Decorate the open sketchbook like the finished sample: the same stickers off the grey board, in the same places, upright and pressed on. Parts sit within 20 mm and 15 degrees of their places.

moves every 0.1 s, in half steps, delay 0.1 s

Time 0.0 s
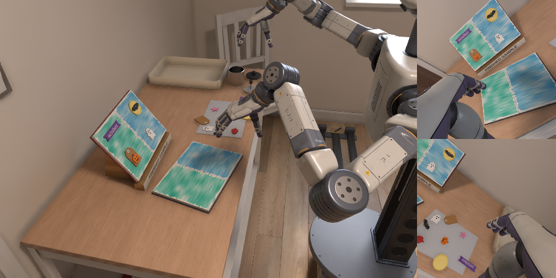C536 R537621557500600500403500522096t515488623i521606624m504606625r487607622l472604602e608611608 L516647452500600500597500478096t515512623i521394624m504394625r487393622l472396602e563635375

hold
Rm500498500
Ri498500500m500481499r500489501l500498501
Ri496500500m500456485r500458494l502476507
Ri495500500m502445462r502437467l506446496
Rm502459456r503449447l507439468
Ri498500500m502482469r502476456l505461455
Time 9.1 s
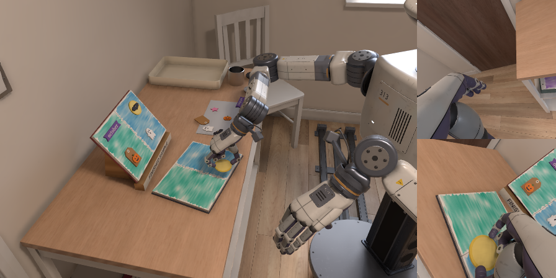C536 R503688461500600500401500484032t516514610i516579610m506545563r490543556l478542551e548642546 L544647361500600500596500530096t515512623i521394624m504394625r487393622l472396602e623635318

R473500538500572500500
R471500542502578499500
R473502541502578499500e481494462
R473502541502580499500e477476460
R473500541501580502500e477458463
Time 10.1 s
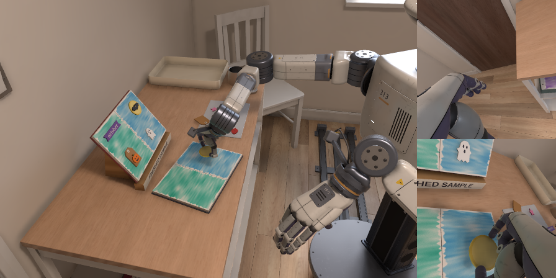C536 R489688481500600500460500592032t516514610i516579610m506545563r490543556l478542551e539631529 L544647361500600500596500530096t515512623i521394624m504394625r487393622l472396602e623635318

R472500539500578500500e487462457
R475516537500570500500e490482458
R477526532500562500500e491494457
R483538526500548500500t499505499e492502461
R488536519500534500500e497506470
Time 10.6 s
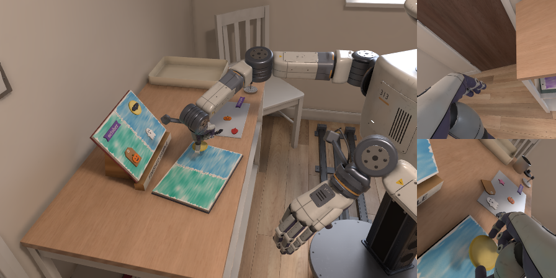C536 R482691490500600500523500597032t516514610i516579610m506545563r490543556l478542551e536625519 L544647361500600500596500530096t515512623i521394624m504394625r487393622l472396602e623635318

R493532511500518500500e498510480
R497528506500508500500
R498524501
R500518500
R500512500
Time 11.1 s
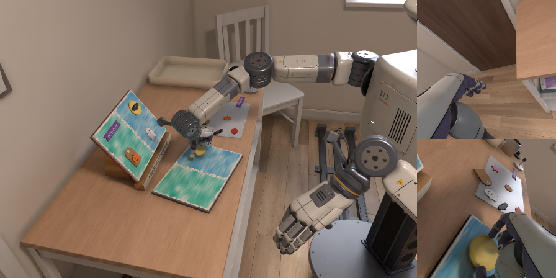C536 R480699493500600500539500592032t515514610i516579610m506545563r490543556l478542551e535627513 L544647361500600500596500530096t515512623i521394624m504394625r487393622l472396602e623635318

R500508500
hold
hold
hold
R500498500t500502500i500498500
R500492500t500500501i500500501
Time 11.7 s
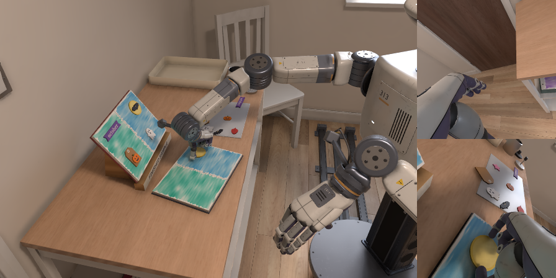C536 R480700493500600500539500592033t515514610i516579610m506545563r490543556l478542551e535628513 L544647361500600500596500530096t515512623i521394624m504394625r487393622l472396602e623635318

R500484500t500498503i500502504
R498478497t499498504i500503505
R488484475t500498503i500504504m500499503r500499502l500499502
R479494455t501498502m500499507r500499504l500499503
R482504455t501498501m500498507r500497505l501498506
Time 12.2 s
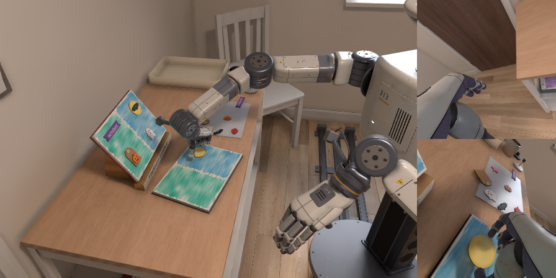C536 R479696492500600500539500592036t514512614i516582615m506545564r490542556l478541551e535627512 L544647361500600500596500530096t515512623i521394624m504394625r487393622l472396602e623635318

R490508474i499501500m500500506r500499506l501499504
R495512491m500500504r500500504
R499512498t500499500m500500503r500501503l500500502
Rm500500502r500500502
R500504500r500500502l500500502
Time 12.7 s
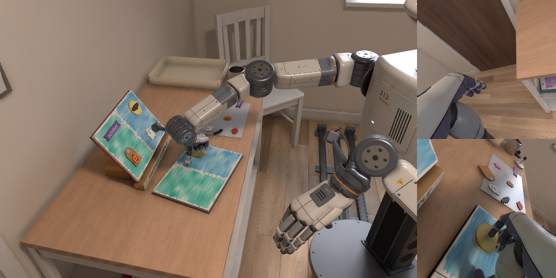C536 R477698485500600500539500592038t515510615i515583615m506543573r490541564l478540557e535630502 L544647361500600500596500530096t515512623i521394624m504394625r487393622l472396602e623635318

R500494500i500501501
R500484500r500500501
R500484500
R500492500500502500500l501499501
hold
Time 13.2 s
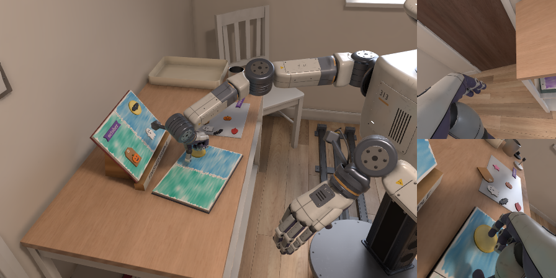C536 R477696485500600500538500592039t515509615i515584616m506543574r490541566l478540559e535628503 L544647361500600500596500530096t515512623i521394624m504394625r487393622l472396602e623635318

R500500500
hold
R500498509t500505493i501495493
R502498520500504500500
R504496539500510500500t500504496i500497497
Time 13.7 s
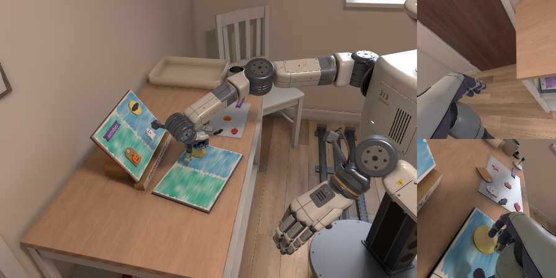C536 R477696486500600500539500592035t515512611i515581612m506543574r490541566l479539560e535628503 L544647361500600500596500530096t515512623i521394624m504394625r487393622l472396602e623635318

R506494559500514500500t500503500i500498500m500500499r500500499l500500499
R507492581500518500500t500501499i500499498m500500501r500499500l500501500
R509492594500522500500l500501500
R510492602500526500500m500500501r500500501l500500501
R511492604500526500500
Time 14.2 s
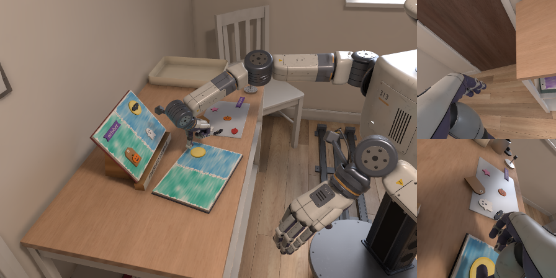C536 R479694504500600500553500585030t515516608i516578608m506543575r490540566l479540559e536626516 L544647361500600500596500530096t515512623i521394624m504394625r487393622l472396602e623635318

R510492607500524500500
R511490604500524500500
R511490604500526500500
R510490607500526500500
R510496598500522500500
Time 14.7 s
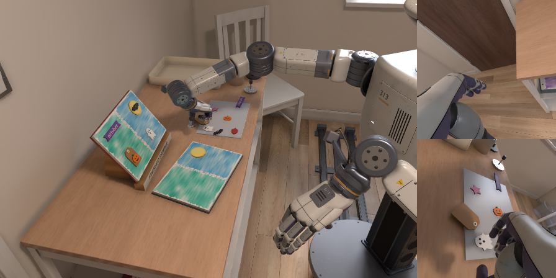C536 R481692531500600500570500571030t515515608i516578608m506543575r490540566l479539560e540625532 L544647361500600500596500530096t515512623i521394624m504394625r487393622l472396602e623635318

R508506587502520499500
R507518565502516499500
R504526544500512500500
R502522524500506500500
R501512511
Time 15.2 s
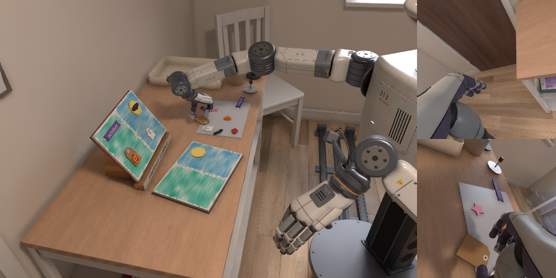C536 R483695548500600500580500560030t515515608i516578608m506543575r490540566l479539560e542628538 L544647361500600500596500530096t515512623i521394624m504394625r487393622l472396602e623635318

hold
R500500500
hold
R500502500
R500514500
R501528502
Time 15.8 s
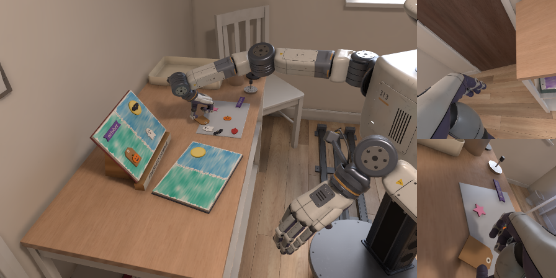C536 R483696549500600500580500560030t515515608i516578608m506543575r490540566l479539560e542629538 L544647361500600500596500530096t515512623i521394624m504394625r487393622l472396602e623635318

R501530502
R500526500
R502520499
R502516499
R500508500
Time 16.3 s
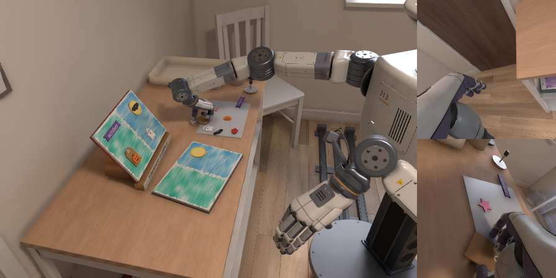C536 R483703549500600500580500560030t515515608i516578608m506543575r490540566l479539560e542632537 L544647361500600500596500530096t515512623i521394624m504394625r487393622l472396602e623635318

hold
hold
hold
Rt501504499i501495500
hold
hold
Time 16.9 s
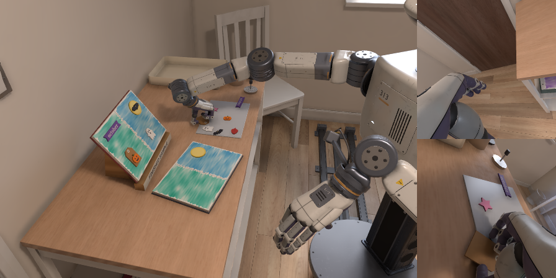C536 R483703549500600500580500560028t516517607i516576608m506543575r490540566l479539560e542633536 L544647361500600500596500530096t515512623i521394624m504394625r487393622l472396602e623635318

Rt500498500i501495499
Rt500502499i500498499m500500499r500500499l500500499
Rt500505499i500496499m500500497r500500497l500500497
R500496500l501500497
R500488500t501506499i501496499m500500497r500500497
R501482502i501495498m500500497r500500497l501501497
R500482500m500500497r500500497
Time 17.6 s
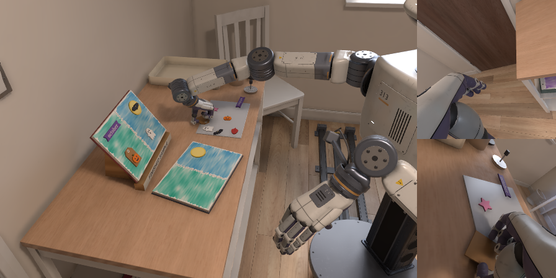C536 R483702549500600500580500560025t516518607i516574608m506543572r490540563l479539557e542632537 L544647361500600500596500530096t515512623i521394624m504394625r487393622l472396602e623635318

R500488500m500500497r500500497
R499494498m500500497r500500497l500500498
hold
Rm500500497r500501497l500500498
hold
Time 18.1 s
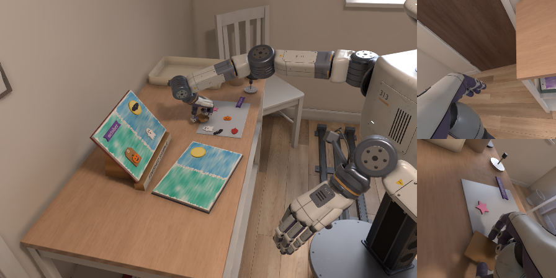C536 R483700549500600500580500560025t517518607i517574608m506544567r490540559l479540553e542631538 L544647361500600500596500530096t515512623i521394624m504394625r487393622l472396602e623635318

R501498497500502500500m500500497l500501498
R505484488500510500500
R509470472500520500500t499505498m500501498r499501499l500501499
R514464448500534500500
R520464426500548500500
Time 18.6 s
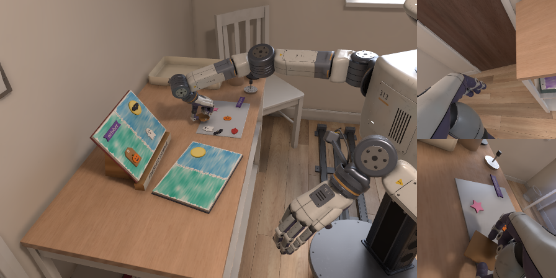C536 R484697547500600500584500554025t517518607i517574608m506544563r490541557l478541551e542629538 L544647361500600500596500530096t515512623i521394624m504394625r487393622l472396602e623635318

R523472407500562500500m500501500r500502499l500501500e491486484
R524480397500570500500e496488489
R522488393499574498500e497496490
R519494392497576499500
R515500393497576499500
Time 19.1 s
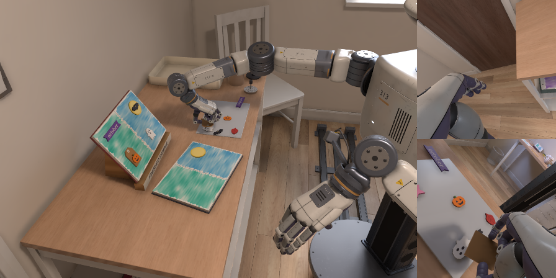C536 R490690524500600501600500505026t516519607i517574608m506545563r490543556l478542551e541627536 L544647361500600500596500530096t515512623i521394624m504394625r487393622l472396602e623635318

R511502393499574498500
R508502392499576498500
R504502394498576501500
R501500396498576501500
R497500398498576501500
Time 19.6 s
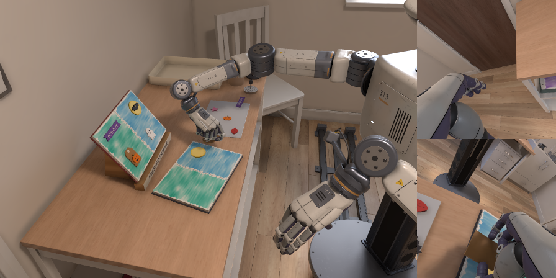C536 R492690500501600501586500449026t516519607i517574608m506545563r490543556l478542551e542629538 L544647361500600500596500530096t515512623i521394624m504394625r487393622l472396602e623635318

R490500398498576501500
R487502397498578501500
R483500397498576501500
R482500400497576502500e495482496
R476500401498576504500e494476485
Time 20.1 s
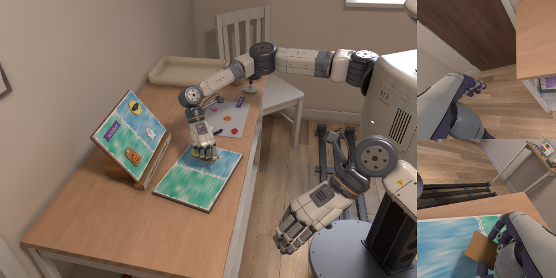C536 R491690474501600501537501407026t516519607i517574608m506545563r490543556l478542551e543628540 L544647361500600500596500530096t515512623i521394624m504394625r487393622l472396602e623635318

R474502402499576503500
R472510410499570503500
R474522423499560503500
R478530441499546503500
R483532457499532503500
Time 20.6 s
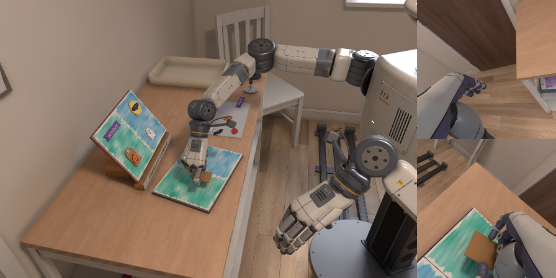C536 R484692448501600501471501404026t516519607i517574608m506545563r490543556l478542551e539622532 L544647361500600500596500530096t515512623i521394624m504394625r487393622l472396602e623635318

R489534476498518501500
R494530490498510501500
R497526499
R499518498
R499512498
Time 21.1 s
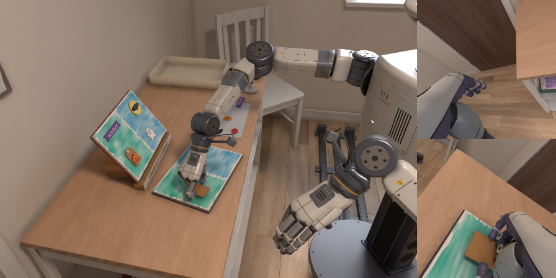C536 R482699442501600500456500410026t516519607i517574608m506545563r490543556l478542551e538623525 L544647361500600500596500530096t515512623i521394624m504394625r487393622l472396602e623635318

R500506500
R500504500
hold
hold
hold
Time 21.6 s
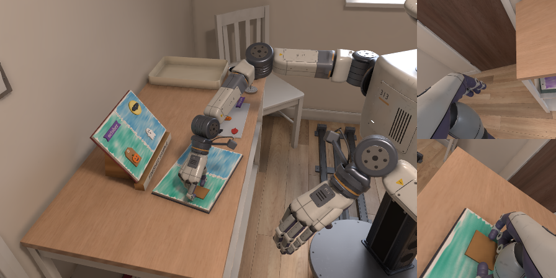C536 R482701442500600499456500410026t516519607i517575607m506545563r490543556l478542551e537624525 L544647361500600500596500530096t515512623i521394624m504394625r487393622l472396602e623635318

hold
R500500500t500504499i500495499
R500496500t500501500i500498500
R500490500t500499500i500501500
R500484504t499497501i500503500
R510488522
R519494538t500498500i500503500m500499504r500498504l501498502
R518504536m500498507r500499503l500499503
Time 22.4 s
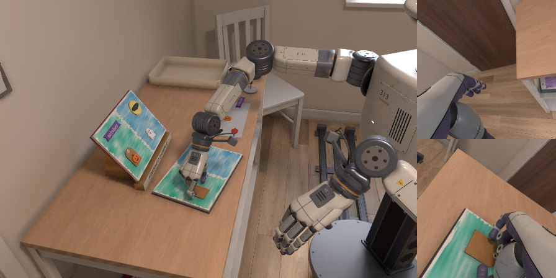C536 R483699445500600500456500410030t515516608i516577608m506545563r490543556l478542551e538622527 L544647361500600500596500530096t515512623i521394624m504394625r487393622l472396602e623635318

R511508519m500498507r500498507l501498505
R503512505m500500506r500500504l500499503
R500512500m500500505r500500504
R500508500r500500502l500500502
R501504502i499501500r500500502
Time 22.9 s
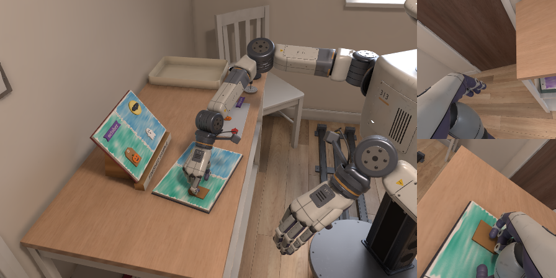C536 R485701448500600499456500410030t516516607i517578607m506543573r490542563l478540556e539622532 L544647361500600500595500530096t515512623i521394624m504394625r487393622l472396602e623635318

R501492502i499501501
R500482500r500499501l500500502
R499482498r500499501
Rr500499501
hold
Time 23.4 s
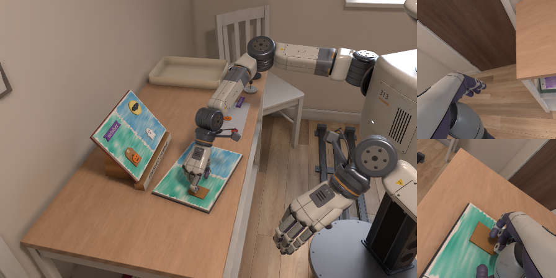C536 R485698448500600500456500410030t516516607i516579608m506543574r490541565l478540559e540621532 L544647361500600500596500530096t515512623i521394624m504394625r487393622l472396602e623635318

Rr500500501l501499501
hold
R499494507t500501500i500498500l501500500
R502482520500498500500t500504500i500495499m500500498r500500498l500500498
R501468538500494500500t500501500i500499500m500501500r499500500l500500499
R504460560500492500500m500500501r500500501l500500501
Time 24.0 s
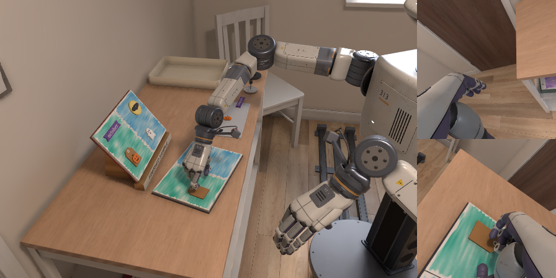C536 R485697450500600500456500410028t516517607i516577608m506543574r490540566l479539559e540620534 L544647361500600500596500530096t515512623i521394624m504394625r487393622l472396602e623635318

R504464580500490500500i500501500r500500501l500500501
R503480595500488500500
R504496604500488500500
R505502605500486500500
R505500605500486500500
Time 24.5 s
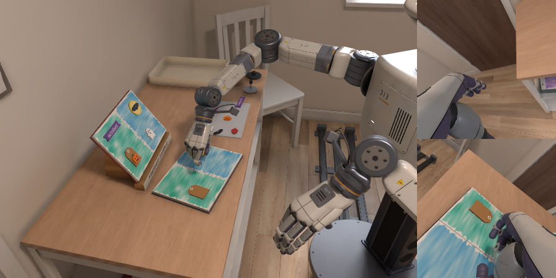C536 R486690473500600500465499406028t516517607i516577608m506543574r490540566l478539560e548621549 L544647361500600500596500530096t515512623i521394624m504394625r487393622l472396602e623635318

R505500605502486499500
R505500605502488499500
R506502604501488497500
R505502603499488498500
R504500604500486500500
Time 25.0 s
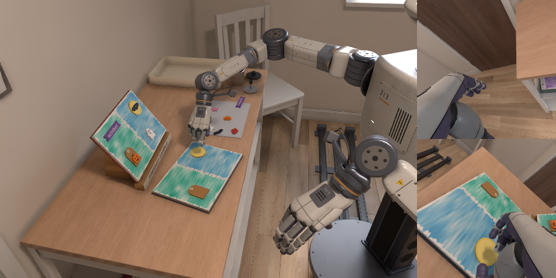C536 R487690499500600500476500403028t516517607i516577608m506543574r490540566l478539560e558624563 L544647361500600500596500530096t515512623i521394624m504394625r487393622l472396602e623635318

R505500605500486500500
R505500605500486500500e522500522
R505506598502488499500e515498514
R503516586502490499500
R501526566502492499500
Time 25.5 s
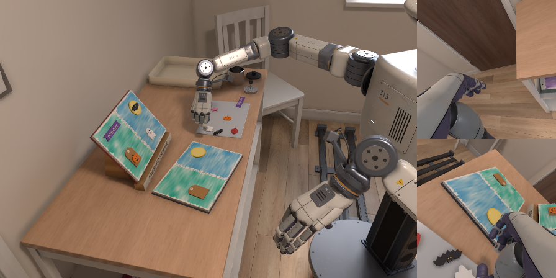C536 R489691525500600500487500401028t516517607i516577608m506543574r490540566l478539560e564625569 L544647361500600500596500530096t515512623i521394624m504394625r487393622l472396602e623635318

R501532546500494500500
R500524525
R501512511
hold
hold
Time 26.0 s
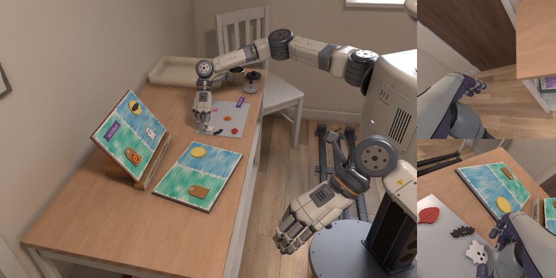C536 R489696534500600499491499400028t516517607i516577608m506543574r490540566l478539560e565628569 L544647361500600500596500530096t515512623i521394624m504394625r487393622l472396602e623635318

R500516500
R503530501
R503534501
R501526502
R500520500
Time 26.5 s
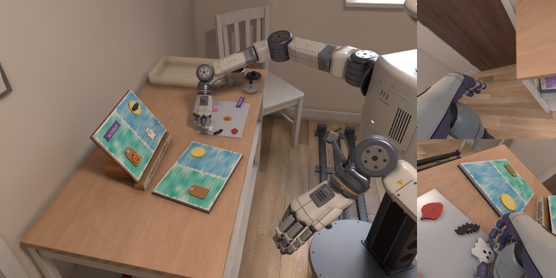C536 R489701534500600500491500400028t516517607i516577608m506543574r490540566l478539560e564629569 L544647361500600500596500530096t515512623i521394624m504394625r487393622l472396602e623635318

R500516500
R499510498
hold
Rt499500500
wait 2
R500502500t501506499i500495500
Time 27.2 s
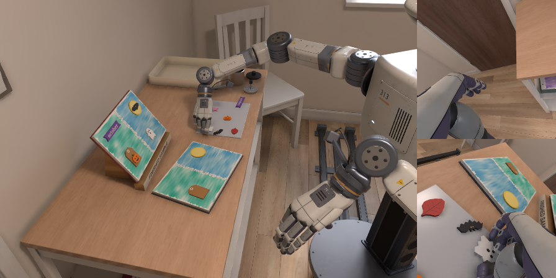C536 R489703534500600500491500400028t516517607i516576607m506543574r490540566l478539560e564630568 L544647361500600500596500530096t515512623i521394624m504394625r487393622l472396602e623635318

R500500500
R500492500t501505500
R501484502i501495500
R500480500t500498500i500499500m500500499
R500482500t500501499i501497499m500500497r500500497l501500498
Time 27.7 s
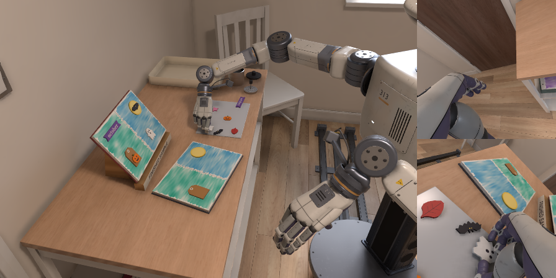C536 R489702534500600500491500400021t516522607i517571608m506543574r490540566l478539560e564630568 L544647361500600500596500530096t515512623i521394624m504394625r487393622l472396602e623635318

Rt500503499
Rt501505499i501495499m500500497r500500497l501500497
Rm500500497r500500497l501500497
R500500500t500503499i500496499m500500497r500500497
Rt500502501i500497501m500500504r500500504l500500503
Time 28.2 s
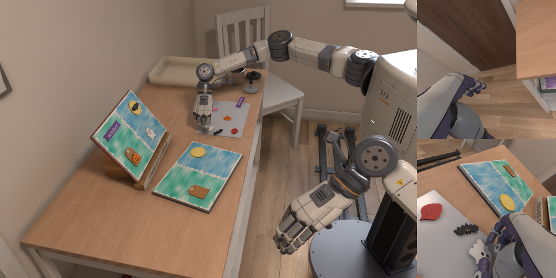C536 R489700534500600500491500400014t517525605i518566606m506543570r490540562l479539556e564629569 L544647361500600500596500530096t515512623i521394624m504394625r487393622l472396602e623635318

Rt500502501i500497501
Rt500503501i500497501
Rt500504500i500496500
Rt500504500i500496500
Rt501504500i501496500
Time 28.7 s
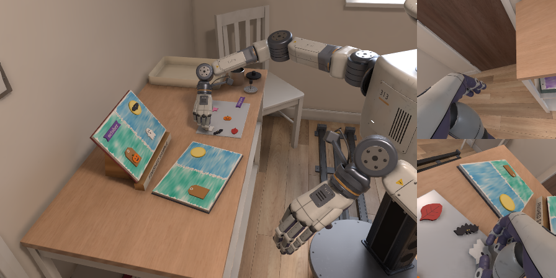C536 R489700534500600500491500400007t517530606i518561607m506543574r490540566l479539559e564629569 L544647361500600500596500530096t515512623i521394624m504394625r487393622l472396602e623635318

Ri500496500
Rt500503500i500495500
Rt500503500i500495500
Rt500498500i501495500
Ri501495500
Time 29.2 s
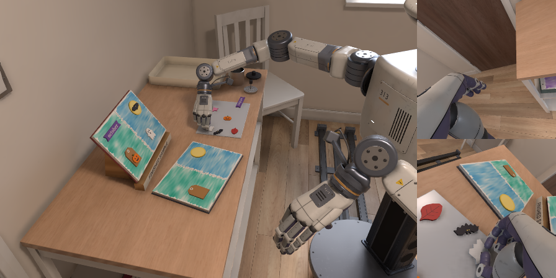C536 R489700534500600500491500400000t518535607i519555608m506543574r490540566l479539559e564629569 L544647361500600500596500530096t515512623i521394624m504394625r487393622l472396602e623635318

Rt500501499i500499499r500500499
Rt500505498i500498498m500500498r500500498l500500498
R500492500500498500500t500502499i500503499l500500499
R503478501500492500500t499491502i498514501m500500499r500500499
R504464500500486500500t498482502i497523501m500500501r500500501l500500501
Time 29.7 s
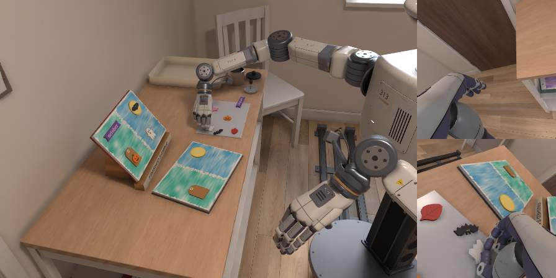C536 R489699534500600500492500400000t518536605i519553606m506543572r490540565l479539558e564629569 L544647361500600500596500530096t515512623i521394624m504394625r487393622l472396602e623635318

R507458501500480500500t498485501i497522501m500500502
R507470501500476500500t498489500l500500501
R505492502500474500500r500500501
R504514500500478500500t500497500
R504524500500486500500
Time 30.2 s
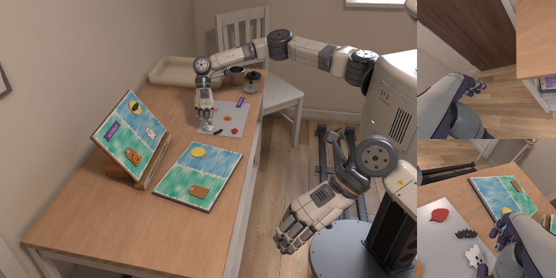C536 R491693534500600500511500401029t515517607i516578608m506543574r490540566l478539559e563627568 L544647361500600500596500530096t515512623i521394624m504394625r487393622l472396602e623635318

R503520501500494500500
hold
hold
hold
R500516500502498499500
R502530499
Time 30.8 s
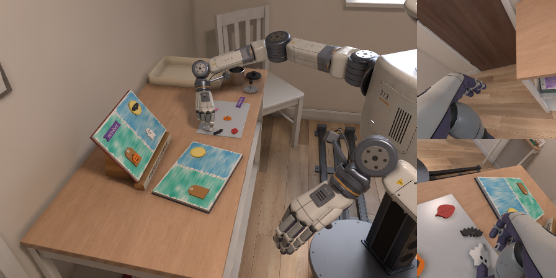C536 R491696534500600500515500401030t516516607i516578608m506543574r490540566l478539559e561628566 L544647361500600500596500530096t515512623i521394624m504394625r487393622l472396602e623635318

R502534499
R500526500
R500518500
R500516500
hold
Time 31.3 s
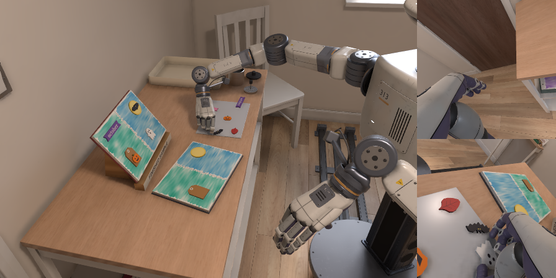C536 R491702534500600500516500401030t516516607i516578608m506543574r490540566l478539559e560631565 L544647361500600500596500530096t515512623i521394624m504394625r487393622l472396602e623635318

R500504500
hold
hold
Rt501505499i501495500
hold
hold
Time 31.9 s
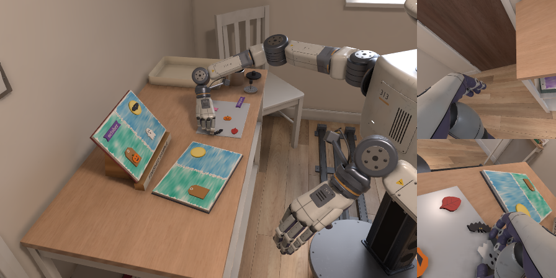C536 R492703534500600500516500401028t516517607i516577608m506543574r490540566l478539559e560631565 L544647361500600500596500530096t515512623i521394624m504394625r487393622l472396602e623635318

Rt500503500i500495500
Rt500498500i499500500
Rt500501500i500498500m500500499r500500499
Rt500502499i500497499m500500497r500500497l501500497
hold
R500496500t500503499i501496499m500500497r500500497
R500488500t500504499i501495499m500500497r500500497l500500498
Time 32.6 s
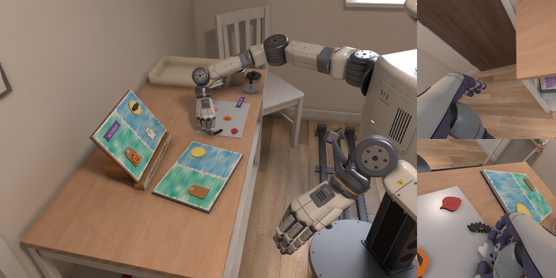C536 R492703534500600500516500401023t516520606i517573607m506543572r490540563l479539557e560631565 L544647361500600500596500530096t515512623i521394624m504394625r487393622l472396602e623635318

R500482500i501494499m500500497r500500497l500500498
R500482500m500500497r500500497l501501498
R500486500m500500497r500500497l501501498
hold
Rm500500497r500501498l500500498
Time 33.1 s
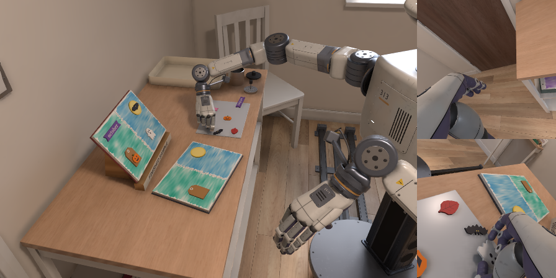C536 R492700534500600500516500401023t516520606i517573608m506543567r491540560l479540554e561630565 L544647361500600500596500530096t515512623i521394624m504394625r487393622l472396602e623635318

hold
hold
R501484486m500501498r499501498l500501499
R506470469
R510462444498502501500
R515464425500504500500m500501499r500502499l500501499
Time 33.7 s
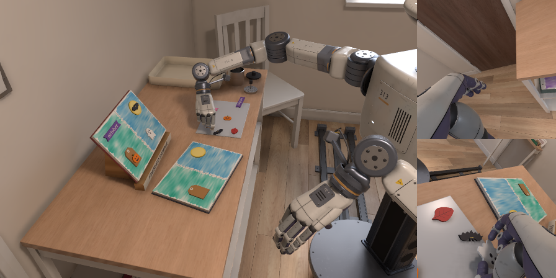C536 R492696530500600500516500401023t516520607i517573608m506544563r490541557l479541552e561629566 L544647361500600500596500530096t515512623i521394624m504394625r487393622l472396602e623635318

R517470405500504500500
R519476392500504500500e493484495
R520486385e485486486
R520494385500504500500
R521500387
